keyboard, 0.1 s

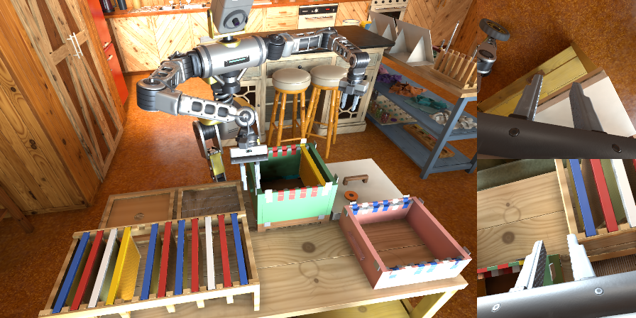R 16 570 595, 7 84 -54, -99 0 -13, 29. L 479 579 1103, 1 100 1, 78 0 -62, 36. Base. Camera 821, -2 62 79, 100 4 0

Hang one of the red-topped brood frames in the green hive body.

R> a15 f10 s14
